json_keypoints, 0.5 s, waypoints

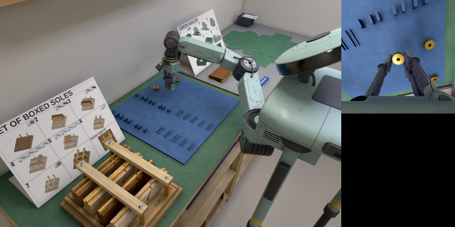R 747 -145 81, 1 0 -100, 96 -30 1, 28. Base. Camera 92 779 831, 44 -63 -64, -80 -59 3
{"arm": {"points": [746.1, -143.9, 201.4, 724.0, -137.4, 81.2, 770.1, -151.6, 81.6]}, "base": [0.0, 0.0, 0.000]}

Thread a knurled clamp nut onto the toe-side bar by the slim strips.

{"arm": {"points": [721.0, -24.6, 230.7, 702.6, -23.4, 110.6, 741.1, -25.7, 110.9]}}
